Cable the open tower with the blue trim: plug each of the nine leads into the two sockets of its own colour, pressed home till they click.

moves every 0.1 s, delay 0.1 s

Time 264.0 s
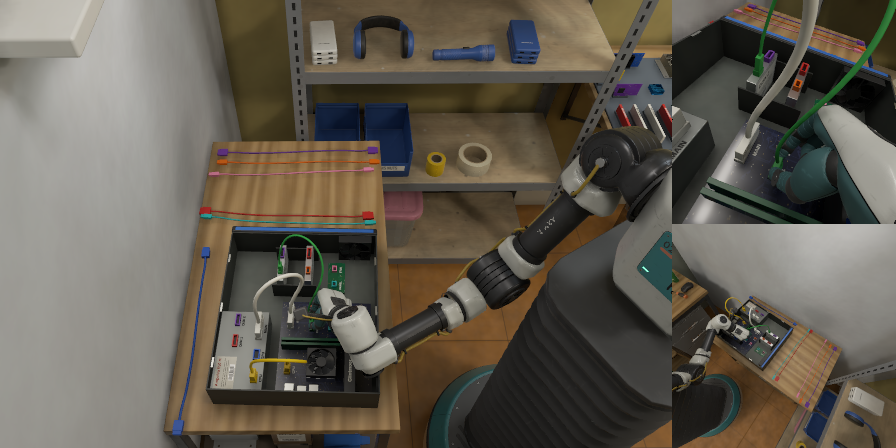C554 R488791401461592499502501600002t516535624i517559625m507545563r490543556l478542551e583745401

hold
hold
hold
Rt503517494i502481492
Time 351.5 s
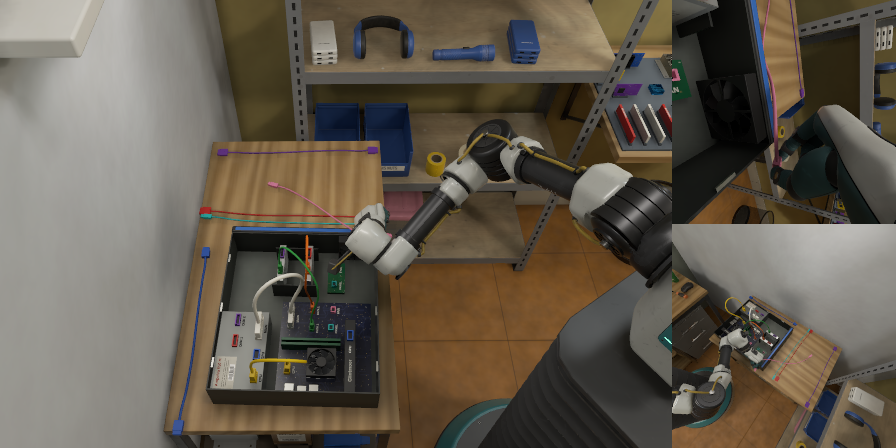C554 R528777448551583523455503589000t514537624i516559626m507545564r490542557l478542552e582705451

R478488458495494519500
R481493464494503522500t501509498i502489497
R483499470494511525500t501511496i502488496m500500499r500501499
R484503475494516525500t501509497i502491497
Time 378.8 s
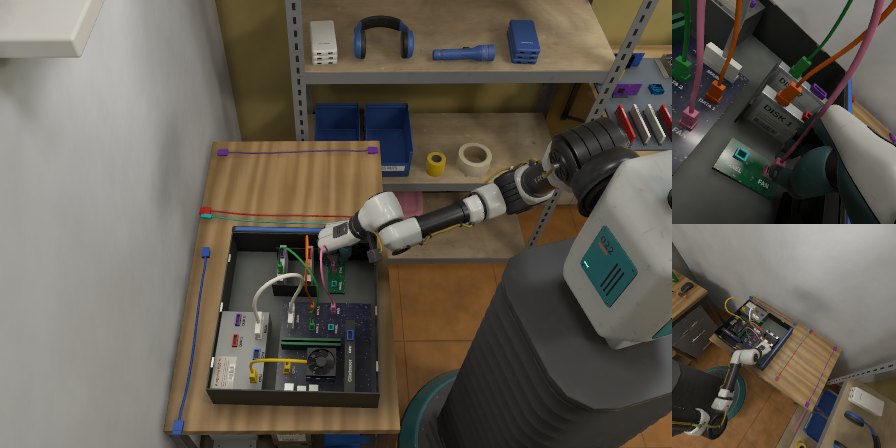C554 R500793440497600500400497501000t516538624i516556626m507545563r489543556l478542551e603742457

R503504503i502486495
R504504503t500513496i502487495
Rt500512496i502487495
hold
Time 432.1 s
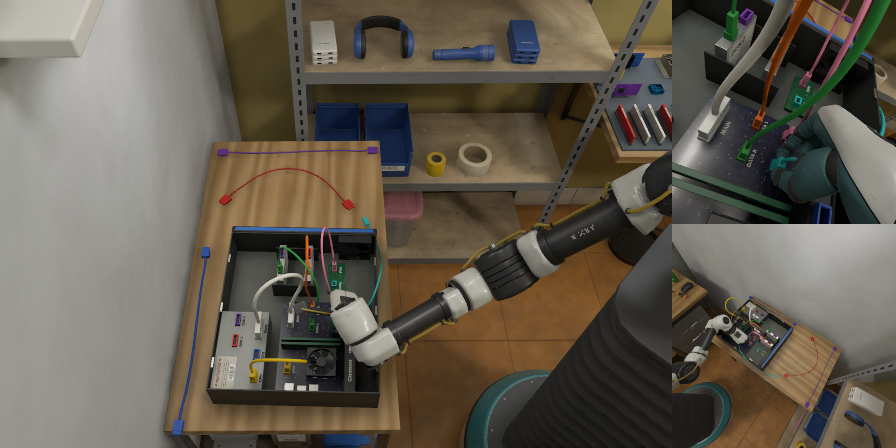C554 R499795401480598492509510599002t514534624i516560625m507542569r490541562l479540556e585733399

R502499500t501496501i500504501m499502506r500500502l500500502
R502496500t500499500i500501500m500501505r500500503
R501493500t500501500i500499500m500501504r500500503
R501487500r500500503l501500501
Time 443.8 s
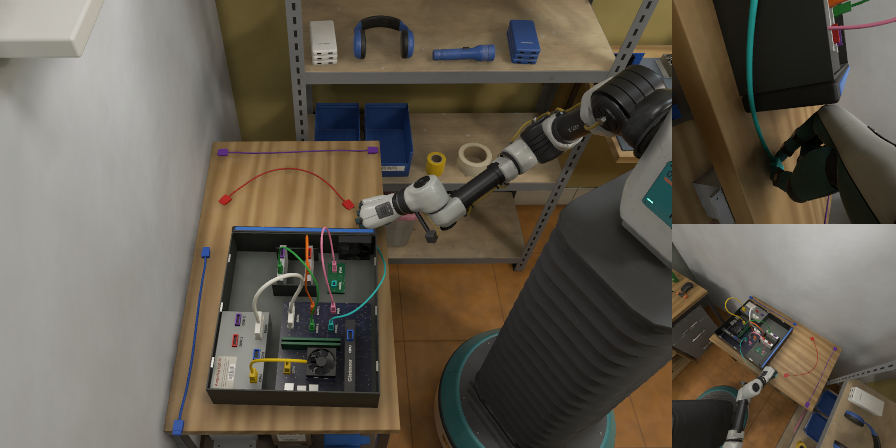C554 R521801477474585547410496457000t515536624i516558627m506544568r490540560l479540554e625739495

R507502504501486497500m500500497r500501498l500501498
R507502503503486500500
R507503502505487503500m500501498r500501498l500501499
R506503501507487504500
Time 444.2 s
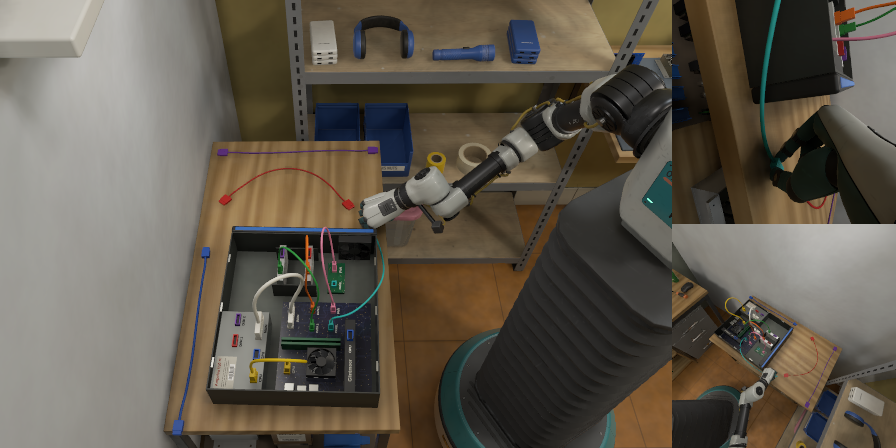C554 R522801478468585542418498442000t515535624i516557627m506544565r490540558l479541552e626734501

R506503501508488505500
R506503501509490507500t500510497m500501499r499502499l500501499
R505503500509492508500
R505504500509493508500
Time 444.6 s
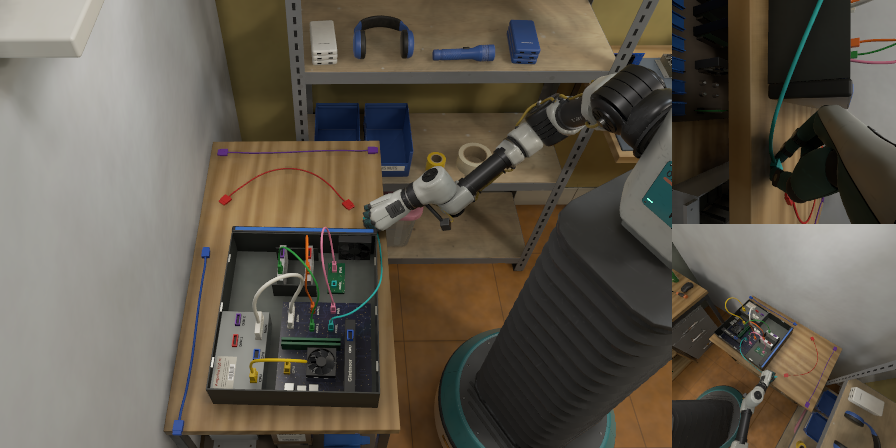C554 R523802479453576544429498429001t515535624i516557626m506545564r490541556l478541551e629733503

R505504499509495509500
R505504499510497510500
R504504499510497510500
R503504499509497510500
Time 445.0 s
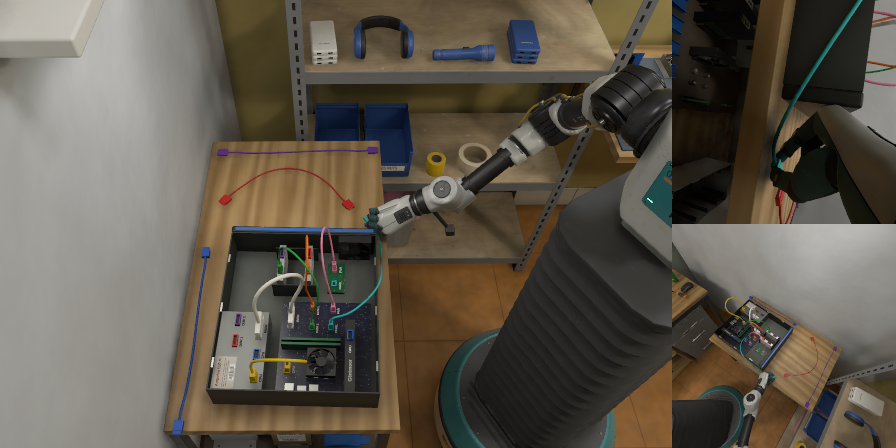C554 R524802479440563550435498424001t514535624i516557627m506546563r490543556l478542551e630733503

R503503499506498506500
R502502500
hold
hold
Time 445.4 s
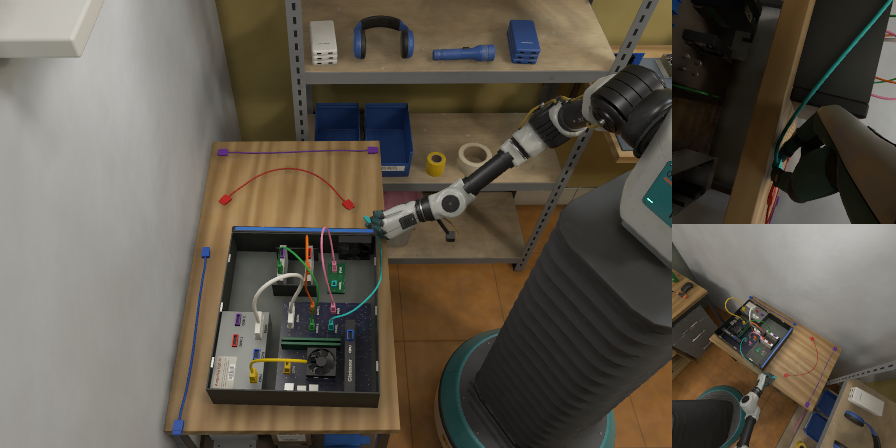C554 R524802479433552553437498422001t513535624i516557627m506546563r490543556l478542551e630734502

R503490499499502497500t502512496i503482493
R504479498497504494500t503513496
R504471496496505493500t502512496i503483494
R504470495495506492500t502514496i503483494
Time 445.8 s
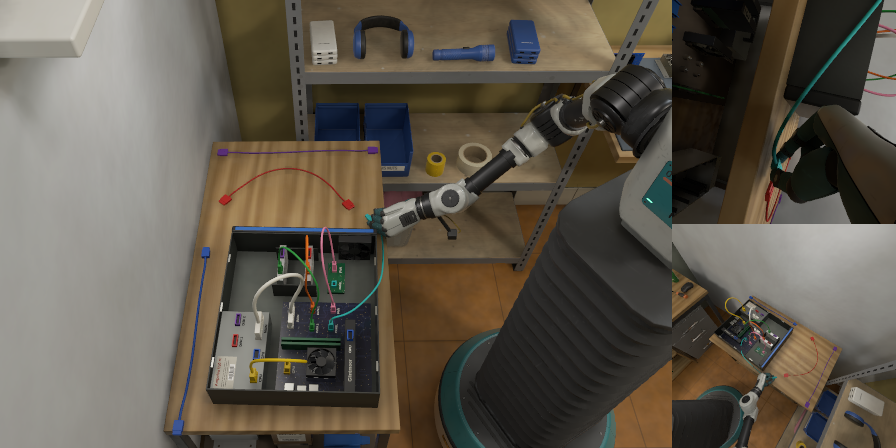C554 R525799479437556553435499424001t514535624i516556626m506546563r490543556l478542551e632733503

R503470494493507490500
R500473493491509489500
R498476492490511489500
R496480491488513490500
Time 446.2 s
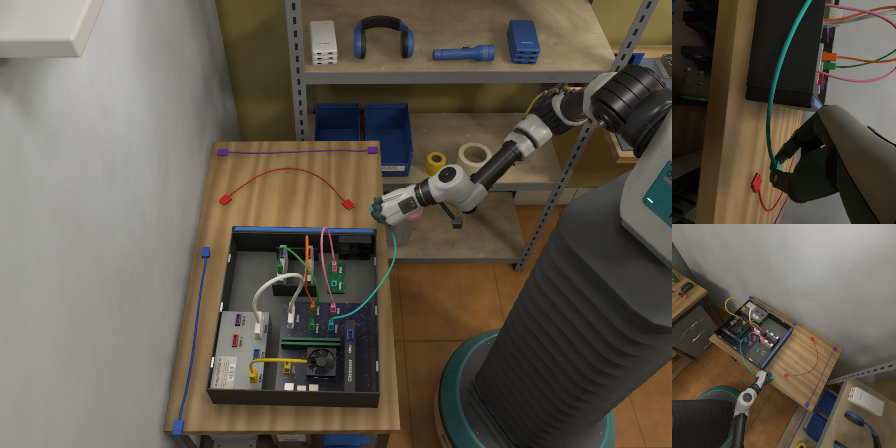C554 R527788477450569552428501431001t514534624i516554626m506546563r490543556l478542551e631728508

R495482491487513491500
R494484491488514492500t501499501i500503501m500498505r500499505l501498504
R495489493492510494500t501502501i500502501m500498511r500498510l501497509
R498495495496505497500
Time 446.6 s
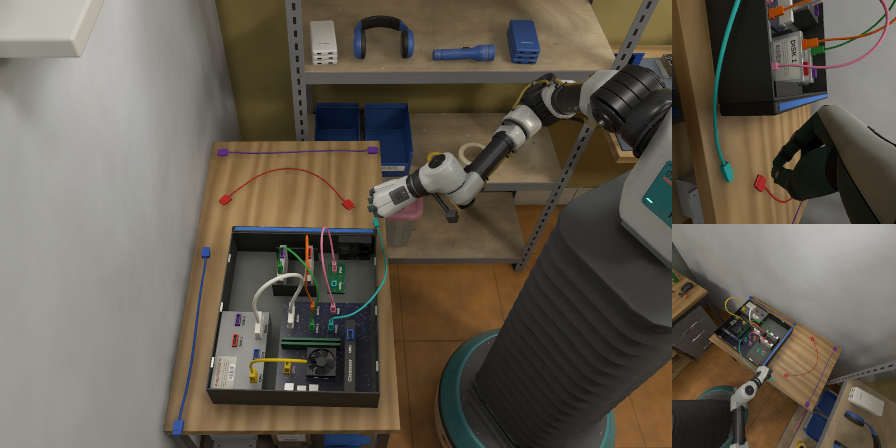C554 R526781473469583547417500445000t514538624i517549624m506545564r490542557l478541552e623725511

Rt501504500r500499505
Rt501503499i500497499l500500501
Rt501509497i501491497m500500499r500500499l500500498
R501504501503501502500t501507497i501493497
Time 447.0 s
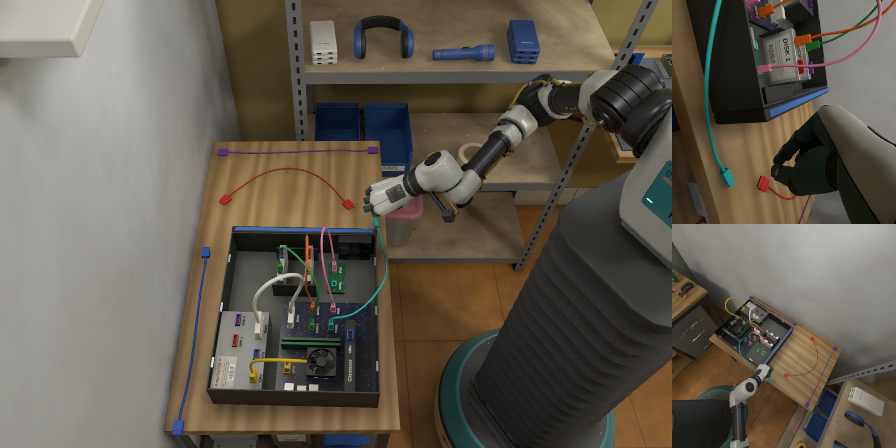C554 R526780472474585545414501448000t515540624i517552625m506543574r490540566l479539560e622725511

R504513505507502505500t501500499i500501499l501500500
R507520508511503508500t501492500i499510500m500500501r500500501
R508522508512503510500t500490501i498512501
R506522505513503510500l500500501
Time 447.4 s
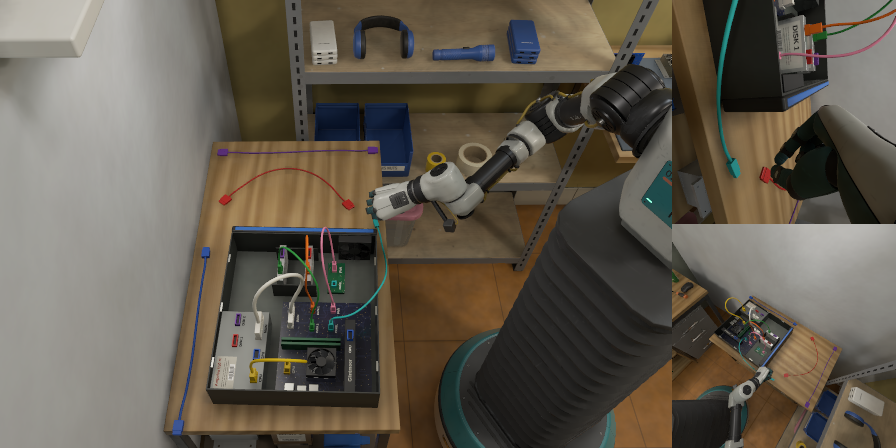C554 R527786475469578554413499451000t515536624i516556625m506543573r490540565l479539559e628732504

R504521503513503509500i499505500
R502521501513503509500
R501520500512503509500
R500519498509502507500
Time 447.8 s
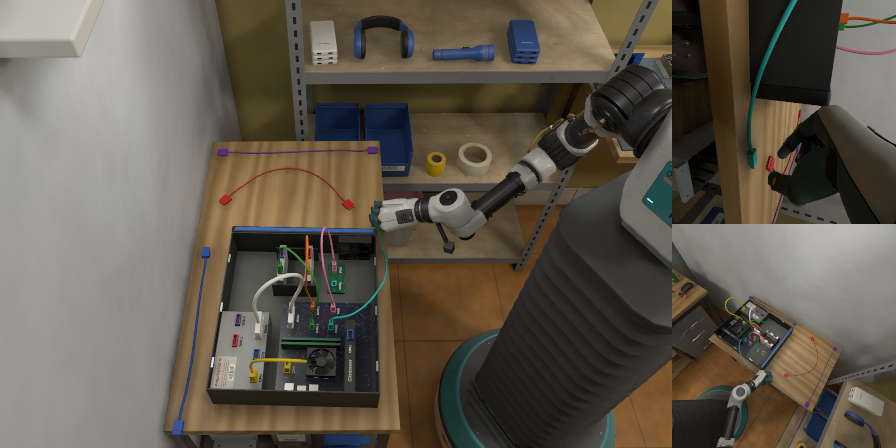C554 R529795478462562568411495455008t515530625i515563625m506544574r490540566l479539560e636741492

R499515497505501504500
R498511497
R498508498
R498506498
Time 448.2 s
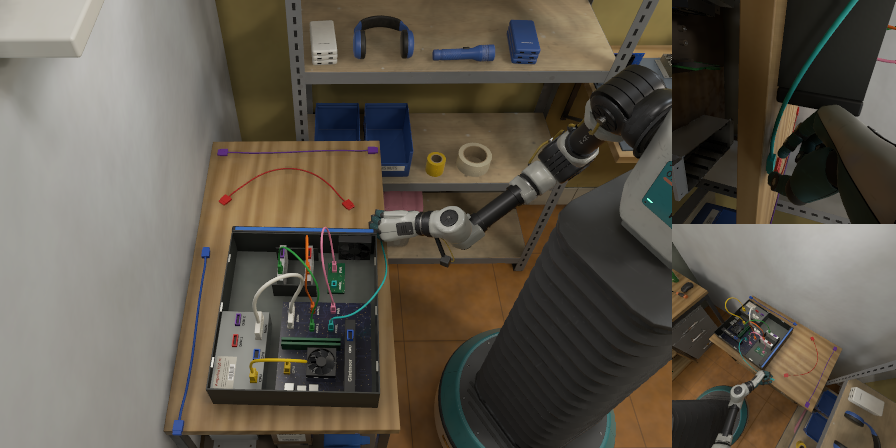C554 R528801477460556573411494456008t515530625i515563625m506544574r490540566l479539560e636745485

R498504498
R500502499
R500501499t502500500
hold
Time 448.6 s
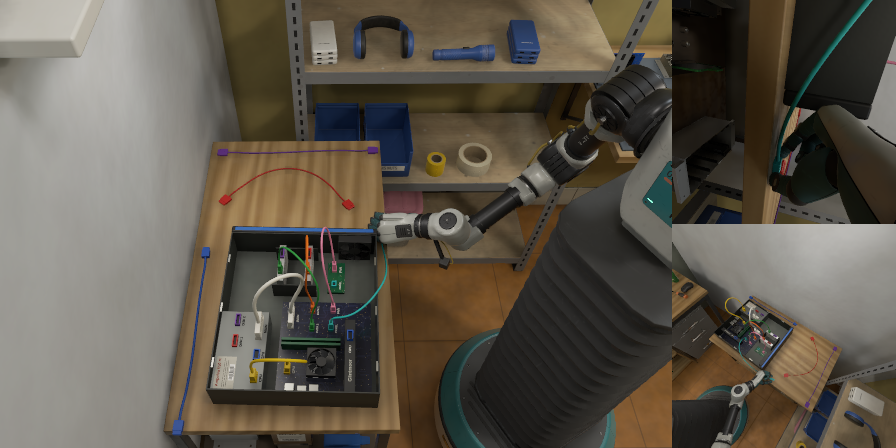C554 R528803477460556573411493456008t512530624i515563625m506544574r490540566l479539560e635746484

Rt504499500
Rt504500500
R500500499502500500500t505500500
R500501499506500501500
R500501498508500502500t506500500
R500502498509501503500
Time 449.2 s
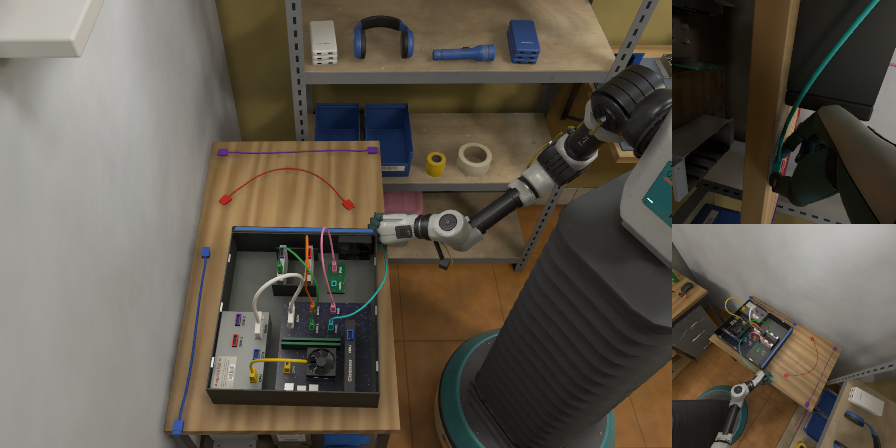C554 R528803477459553575411494455008t513530624i515563625m506544574r490540566l479539560e635746483

R499501498508501502500
hold
R499500498t505499500m499500501
hold
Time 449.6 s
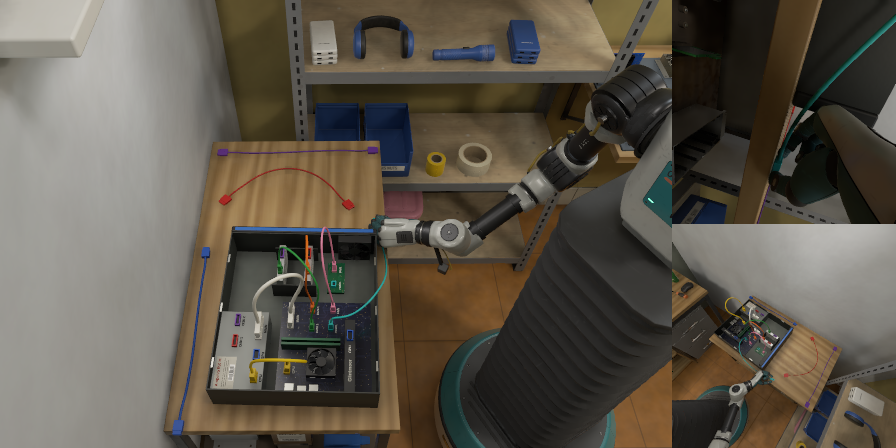C554 R528803477458544580411496455008t514531624i515563625m507544574r490540566l479539560e634747480

hold
Rt505499501
R500501498
Rt506499501
hold
Rt502504500i500496500
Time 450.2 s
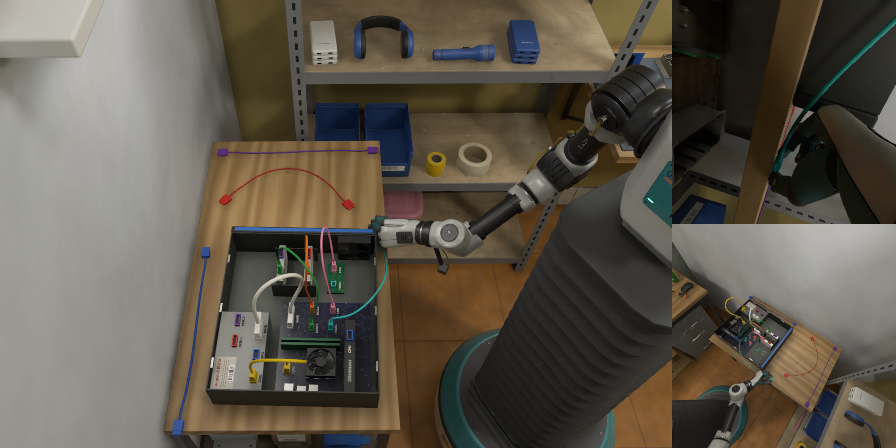C554 R528803477458544580411496455008t514530624i515563625m506543575r490540566l479539560e634747480

Rt501505500
Rt501505500i500495500
R499500499t502506500i501495500
R499501499t502505500i501494500
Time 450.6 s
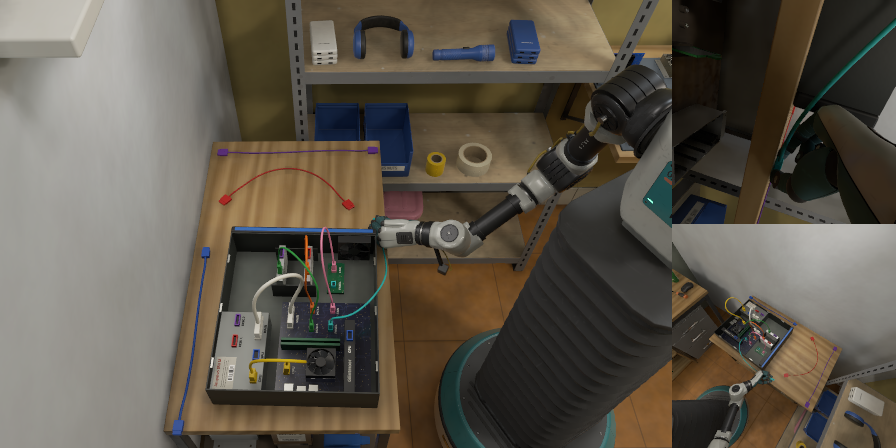C554 R528803477458544580411496455003t513534625i515561626m506543575r490540566l479539560e634747480

Rt502506500i501493500
Rt502505498i501494498m501500499
Rt502509497i502490496m501500497r500500498l500501498
Rt502511496i502488495r500500497l501500497
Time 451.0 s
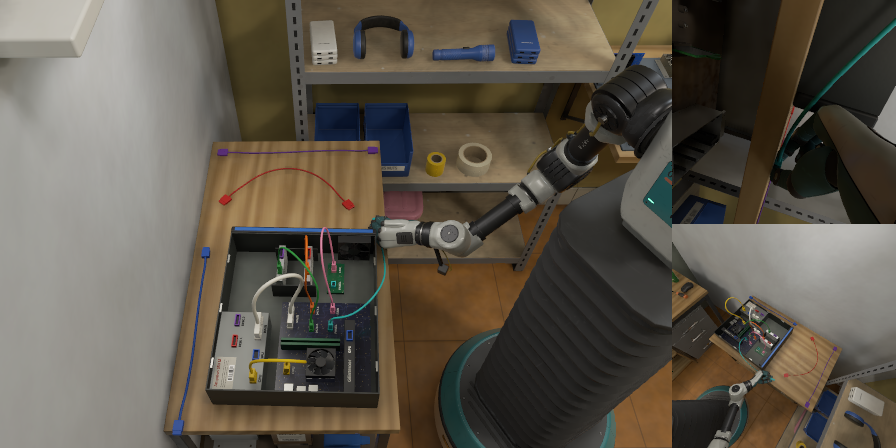C554 R528803477458543580411496455001t514536625i515560627m506543574r490540566l479539560e634747479

Rm500500497r500500497l501500497
R500502500t502511497i502487496m500500497r500500497l501501497
Rt502510497m500500497r500500497l501500498
Rm500500497r500500497l500500498
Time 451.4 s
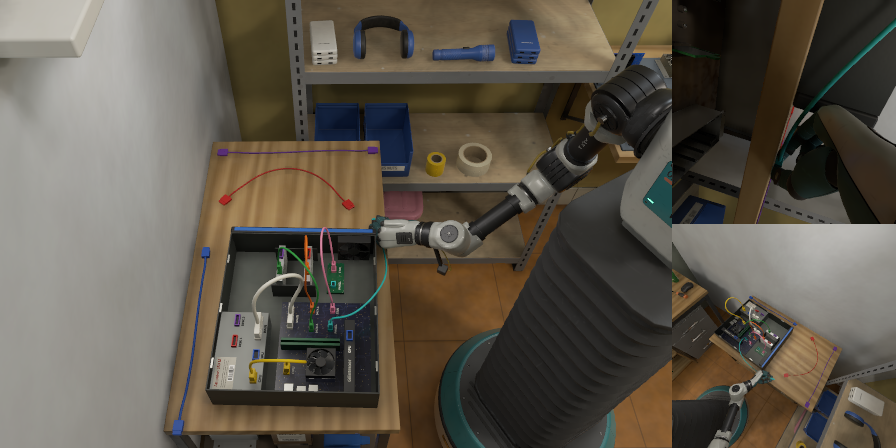C554 R528803477458543580411496455000t514537624i516559626m507544570r490540562l479540556e634747479

Rm500500497r500500497l500500498
hold
R500499499500500500500m500500497r500501497l500501498
R501498500500500499500
R502496500m500500497l500501498
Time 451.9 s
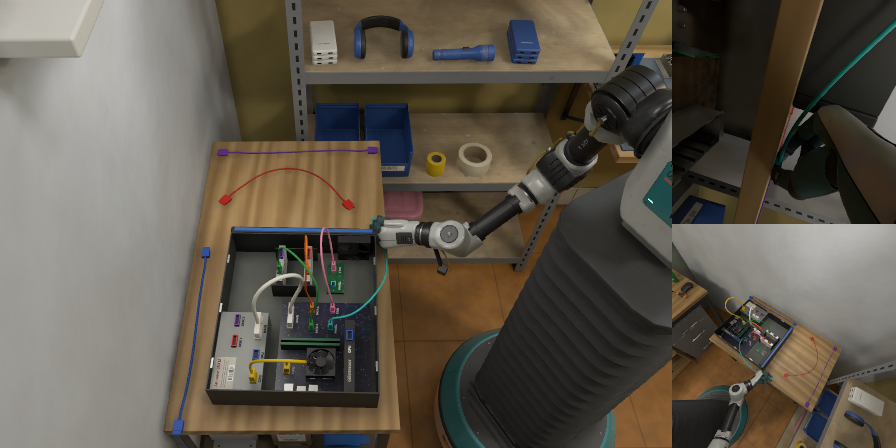C554 R528803477458543580411495455000t514536624i516559626m507544566r490541558l479540552e634747479

R503492500t502509497i502489496m500501498r500501499l500501499
R503488500t502506498i501493498r500502500
R502485500i501494498m500500501r500501501l500500501
R502487499m500499503r500500502l501499502
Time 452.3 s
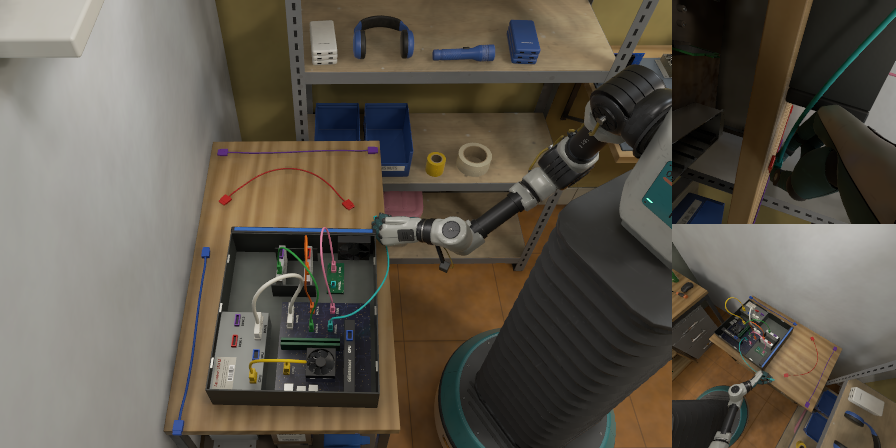C554 R529800477458544580411496455001t514535625i516558626m507545563r490542557l478541551e636747481

R501492498t501507498r500499502l501499502
R500497499m500500502l501499502
hold
hold
hold
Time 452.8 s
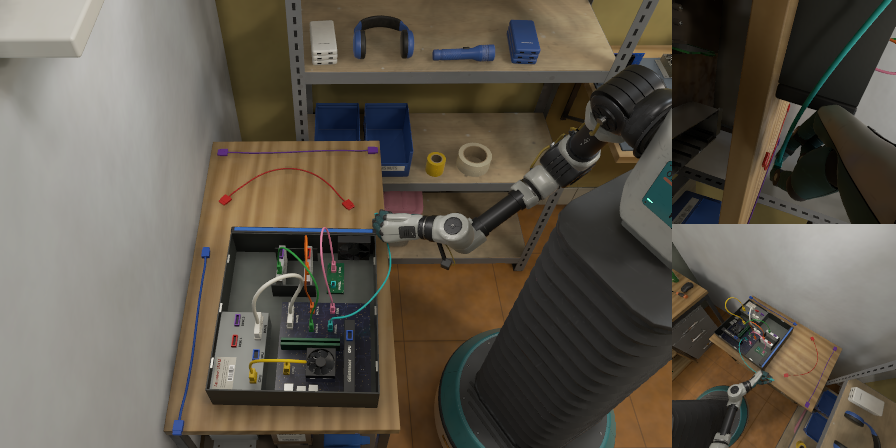C554 R529797477458544580411496455001t514535624i516558626m507544567r490541559l479540554e637746482

R500490499497501496500t501508498i501493498m500500501r500500501
R501481498493501493500t501510497i501491497m500500499r500501499l500501499
R501476497489501492500t501512497i501490497m500500498
R501478496487502493500t502513496i502488496m500500497r499501498l500501498
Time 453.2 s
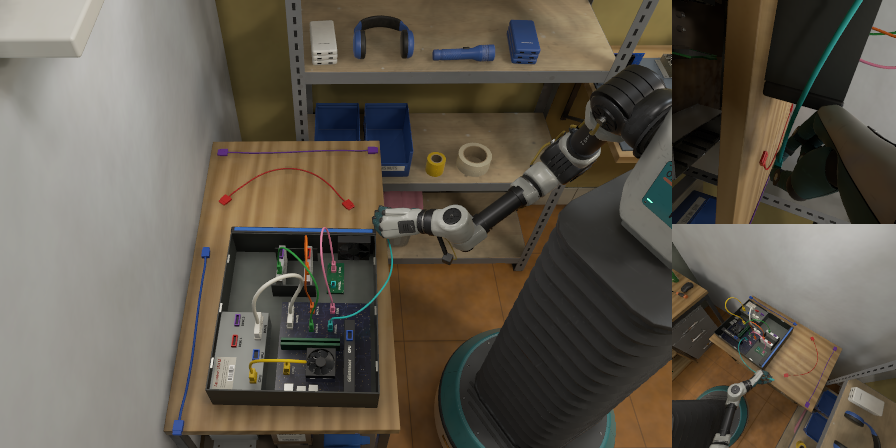C554 R530793477462552577410499456001t514536624i516558626m507544567r490542559l479541553e637745484

R500485496491501495500t502510497i502490497r499501498
Rm500501498
Rr500501498l500501499
hold
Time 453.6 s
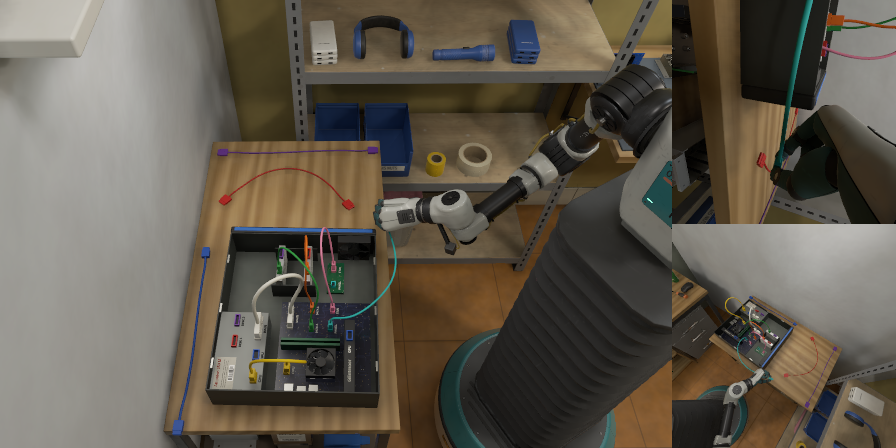C554 R530789476466562571410500457001t514536624i516558626m507545564r490543557l478541552e636743489

R500498499499501500500t502512496i501489496r500500499
R498491498494504498500t502513496i501488496
R496483496488506495500i502487496
R495479494485507494500t502515495i502486495
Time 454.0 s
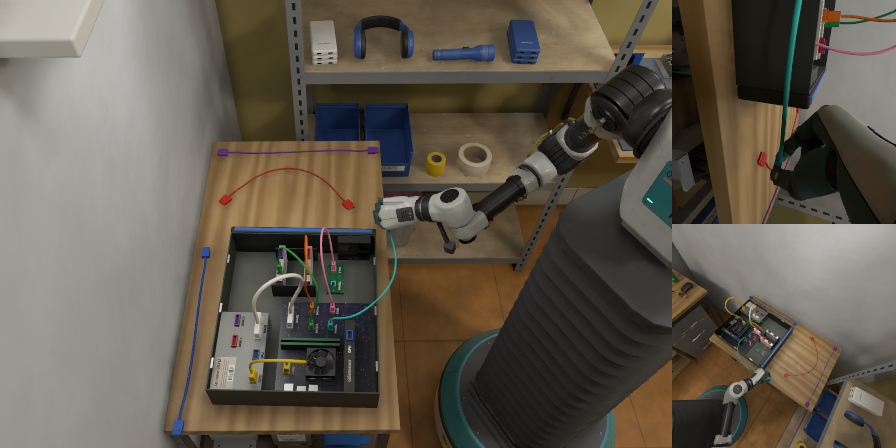C554 R530787475470566569408499460001t514536624i516558626m507545563r490543556l478542551e636743489

R495480494484507494500t502513496i502487496
R494481493484508494500
R494482492485508495500t503513496
R494484491486509496500
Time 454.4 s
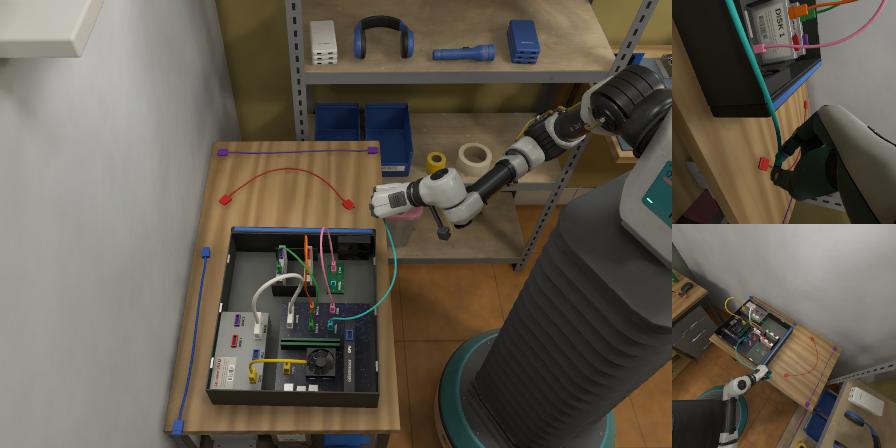C554 R528780473483582554405500470000t514536624i516558626m507545563r490543556l478542551e628739496

R493486490487511496500
R491487489487512497500
R491488488487513498500
R491490487488514499500
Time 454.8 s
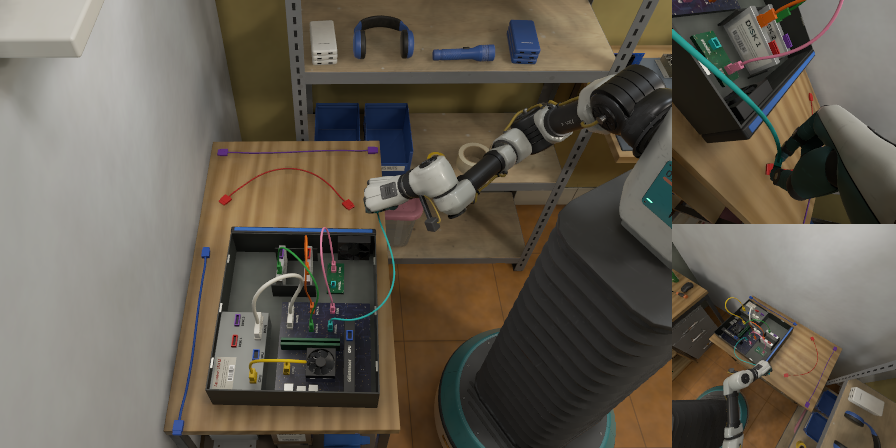C554 R525775468494592539401500485001t514536625i516558626m507545563r490543556l478542551e619736498

R491490487488515500500
R491492486489515500500
R491493486489515500500
R491495486490515501500
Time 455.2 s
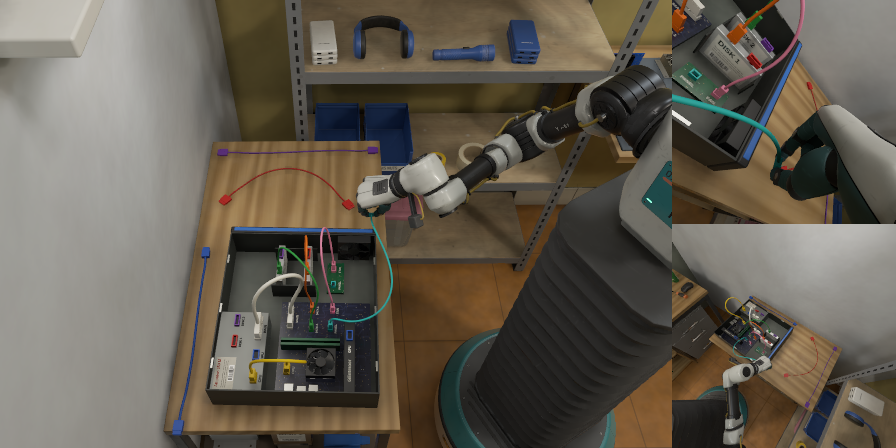C554 R522772463501597523400500506001t514536625i516558626m507545563r490543556l478542551e613738494

R491495487491516502500
R492495486491516502500
R493496485491516503500
R494497486492516503500
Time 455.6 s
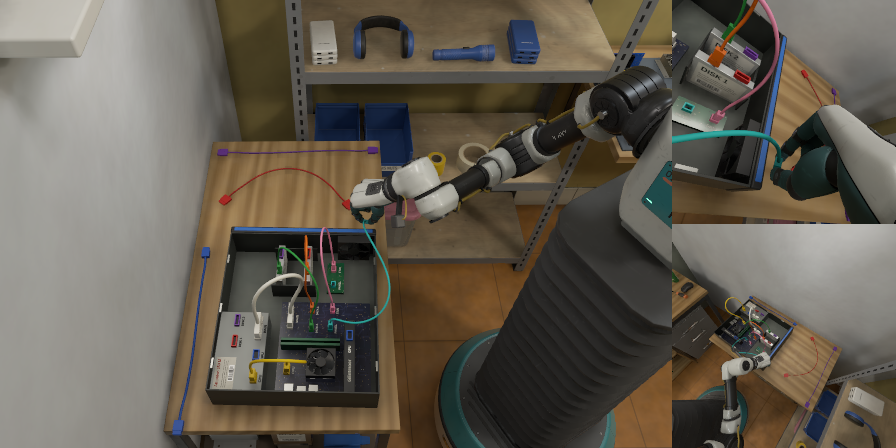C554 R518771457503600509404500529001t514536624i516558626m507545563r490543556l478542551e609742485

R494498487493517503500
R494498487493517504500
R495499486493517504500
R495499486494516504500
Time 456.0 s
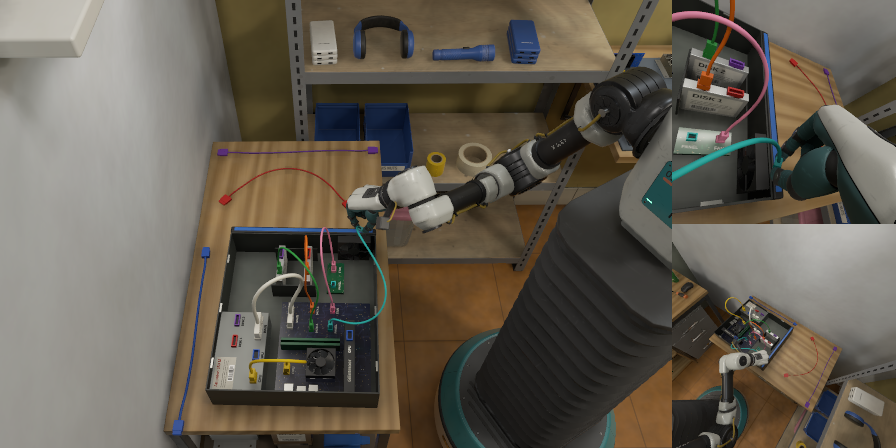C554 R516771451499600498414500551001t514536624i516558626m507545563r490543556l478542551e608746474

R495500486495517504500
R496501487495517504500
R496502487495517505500
R496502487496517505500
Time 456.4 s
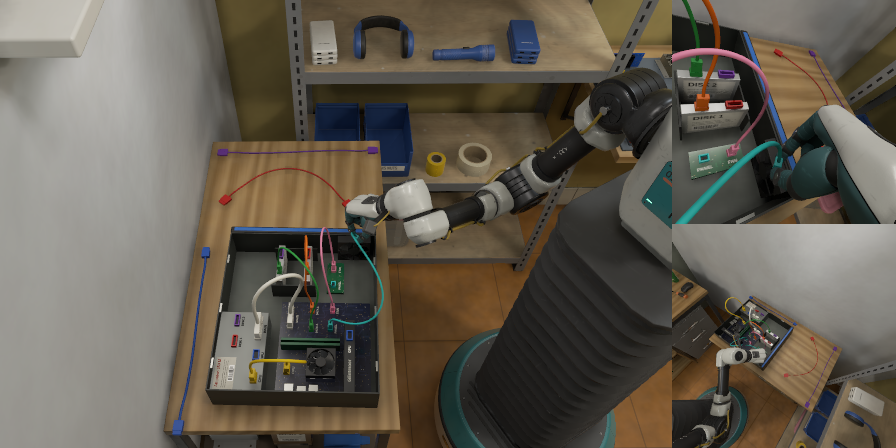C554 R513771446492599491428501570001t514536624i516558626m507545563r490543556l478542551e606748463

R496503487497517505500
R495504487498517505500
R496505488498517504500
R496505488498517504500
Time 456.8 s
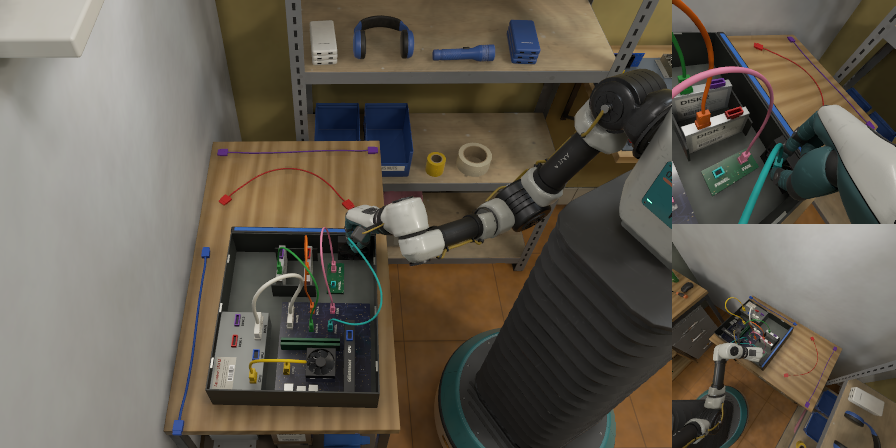C554 R511773440483598490447499585001t514536624i516558626m507545563r490543556l478542551e606749452

R496505488498517505500
R496506488499518505500
R495506488499518504500
R495506488499518504500
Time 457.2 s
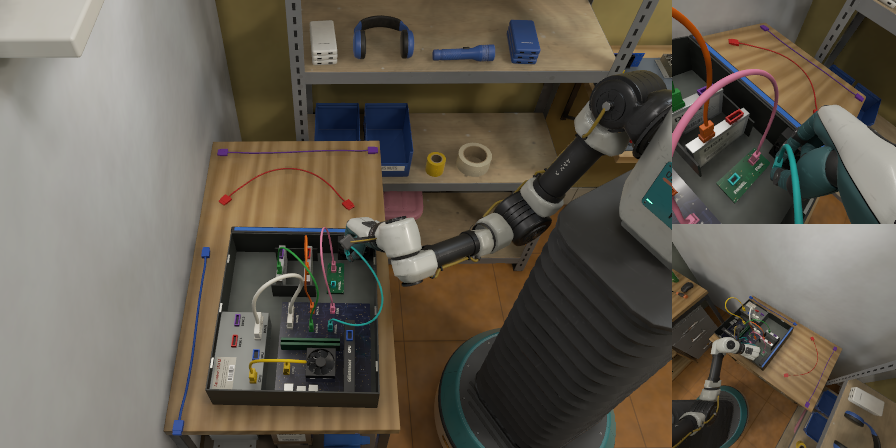C554 R509776436474596493470499596001t514536624i516558626m507545563r490543556l478542551e603748442

R496506489499517505500
R496507489499517505500
R496507489499517504500
R498503493499511502500
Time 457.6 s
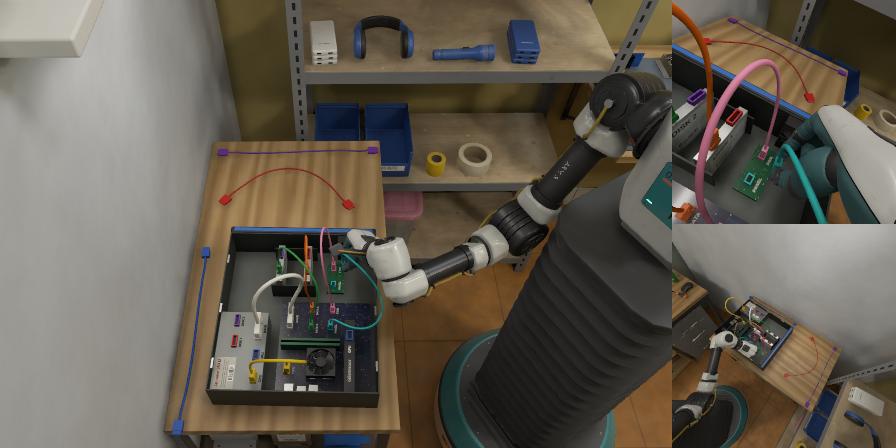C554 R506780432467594499495500600001t514536624i516558626m507545563r490543556l478542551e599746434

R500500497
hold
hold
hold
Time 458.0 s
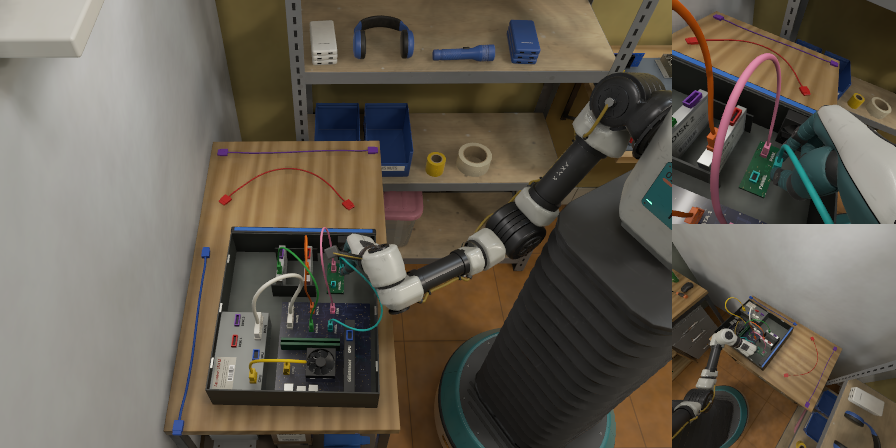C554 R506781430466594500502500600001t514536624i516558626m507545563r490543556l478542551e597744431

hold
R501498500
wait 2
R501507499501501499500
R499515499502501498500
R498520498502501497500
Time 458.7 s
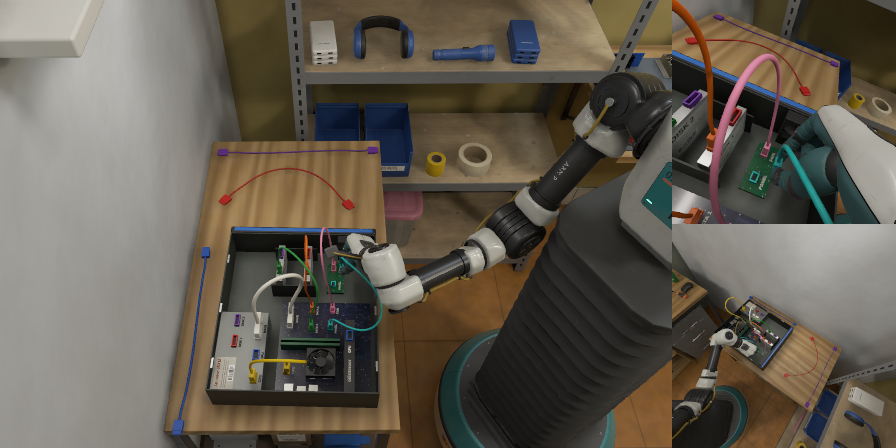C554 R506782431467594501502500600001t514536624i516558626m507545563r490543556l478542551e597744431

R498519498502501497500
R500514498
R501507499
R501502500
